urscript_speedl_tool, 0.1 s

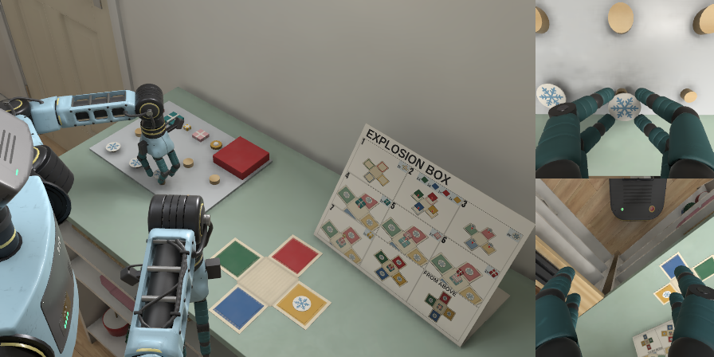R -122 827 569, 0 100 0, -15 0 99, 112, tips 19 -66 131, 19 66 131, -19 66 131, -19 -66 131. L -274 1070 1171, 0 100 0, 75 0 -66, 23, tips 19 19 130, 19 -20 131, -19 -20 131, -19 20 131. Base. Camera 1121, 0 68 73, 100 0 0

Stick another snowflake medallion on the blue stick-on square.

speedl(in_tool([0.000, 0.000, 0.000, 0.00, 0.00, 0.00]), a=5) # right
rq_move(0) # right
set_thumb([0.000, 0.000, 0.000]) # right
set_index([0.000, 0.000, 0.000]) # right
set_middle([0.000, 0.000, 0.000]) # right
set_ring([0.000, 0.000, 0.000]) # right
speedl(in_tool([-0.064, 0.197, -0.033, 0.00, 0.00, 0.00]), a=5) # left
rq_move(210) # left
set_thumb([0.000, 0.000, 0.000]) # left
set_index([0.000, 0.000, 0.000]) # left
set_middle([0.000, 0.000, 0.000]) # left
set_ring([0.000, 0.000, 0.000]) # left
set_base([0.000, 0.000, 0.00])
